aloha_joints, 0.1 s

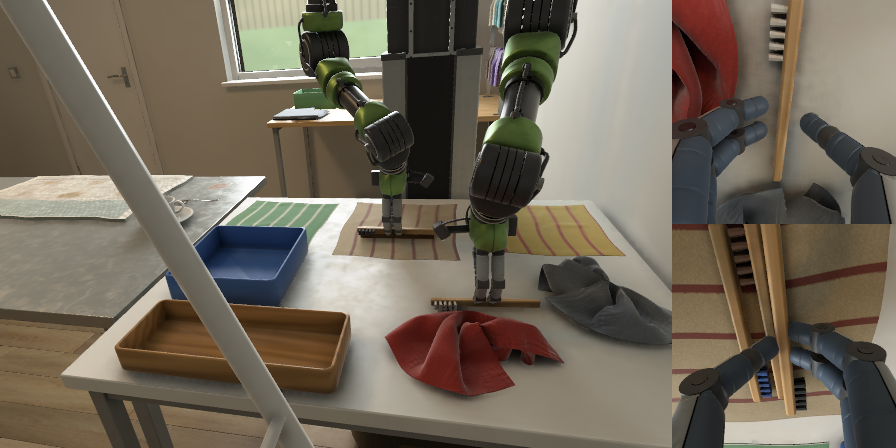R joints -33 -14 86 22 -106 34, 228 -76 35, 0 0 -100, 100 -2 0, 6, tips 0 -12 145, 12 11 147, -12 11 147. L joints -16 22 43 13 -103 18, 464 91 36, 0 0 -100, -100 -7 0, 26, tips 0 22 146, 12 -21 147, -12 -21 147. Torso joints 810. Base. Camera 1095 -6 451, -88 -21 -42, -19 98 -7
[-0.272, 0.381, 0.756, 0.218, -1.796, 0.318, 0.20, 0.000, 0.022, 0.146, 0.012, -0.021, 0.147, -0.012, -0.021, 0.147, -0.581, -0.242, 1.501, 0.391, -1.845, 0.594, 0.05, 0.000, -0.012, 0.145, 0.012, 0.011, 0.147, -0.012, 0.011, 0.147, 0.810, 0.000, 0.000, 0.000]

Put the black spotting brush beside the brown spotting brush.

[-0.272, 0.376, 0.764, 0.219, -1.799, 0.319, 0.21, 0.000, 0.022, 0.145, 0.012, -0.021, 0.147, -0.012, -0.021, 0.147, -0.581, -0.242, 1.501, 0.391, -1.845, 0.594, 0.00, 0.000, -0.003, 0.141, 0.012, 0.003, 0.143, -0.012, 0.003, 0.143, 0.810, 0.000, 0.000, 0.000]
